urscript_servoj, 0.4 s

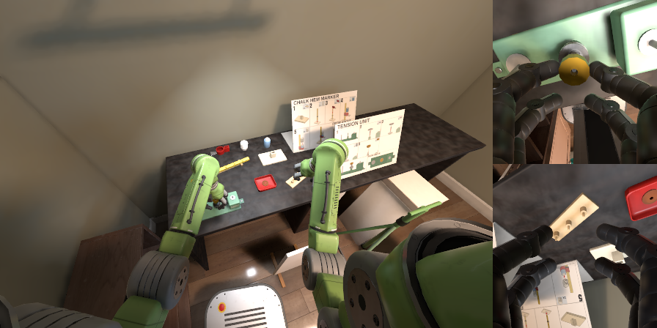R joints 16 -17 55 92 51 -135 -40, 505 -318 181, 38 -10 -92, 27 96 0, 39, tips 18 -28 147, 18 28 147, -18 28 146, -18 -27 146. L joints -17 -20 86 32 42 -122 142, 481 71 80, 0 0 -100, -13 -99 0, 24, tips 18 19 147, 18 -21 147, -18 -20 146, -18 18 147. Torso joints 722. Base. Head -8 50. Camera 109 -11 774, 64 -9 -77, -14 -99 0
servoj([0.2796, -0.2968, 0.9590, 1.5991, 0.8849, -2.3552, -0.6989]) # right
rq_move(175) # right
set_thumb([0.018, -0.028, 0.147]) # right
set_index([0.018, 0.028, 0.147]) # right
set_middle([-0.018, 0.028, 0.146]) # right
set_ring([-0.018, -0.027, 0.146]) # right
servoj([-0.3051, -0.3427, 1.5010, 0.5551, 0.7305, -2.1214, 2.4733]) # left
rq_move(206) # left
set_thumb([0.018, 0.019, 0.147]) # left
set_index([0.018, -0.021, 0.147]) # left
set_middle([-0.018, -0.020, 0.146]) # left
set_ring([-0.018, 0.018, 0.147]) # left
set_torso([0.722])
set_base([0.000, 0.000, 0.0000])
set_head([-0.1405, 0.8716])

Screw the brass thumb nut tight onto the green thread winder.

rq_move(176) # right
set_thumb([0.018, -0.027, 0.147]) # right
set_index([0.018, 0.027, 0.147]) # right
set_middle([-0.018, 0.027, 0.146]) # right
servoj([-0.2891, -0.3312, 1.4548, 0.6107, 0.7503, -2.1576, 2.0615]) # left
rq_move(240) # left
set_thumb([0.018, 0.010, 0.143]) # left
set_index([0.018, -0.006, 0.141]) # left
set_middle([-0.018, -0.007, 0.141]) # left
set_ring([-0.018, 0.004, 0.142]) # left
set_base([0.000, 0.000, -0.0001])
